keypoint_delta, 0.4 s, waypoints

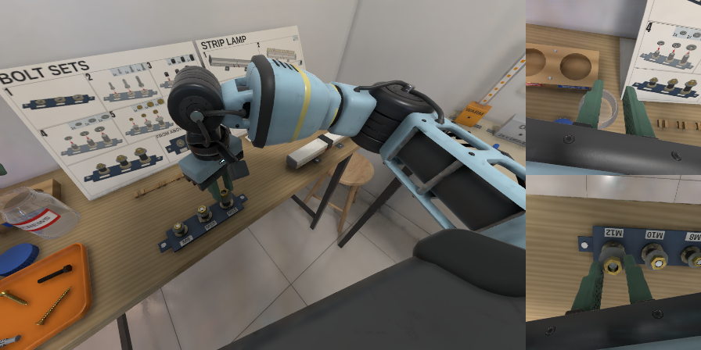R -91 320 240, 0 100 0, -59 0 -81, 26. L -457 208 190, -37 66 65, 87 -1 50, 25. Base. Head -20 48. Camera 1183, 0 74 67, 100 0 0

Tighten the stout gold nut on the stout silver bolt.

R500500500494500492505500508 L500500500 B500500500 E500499
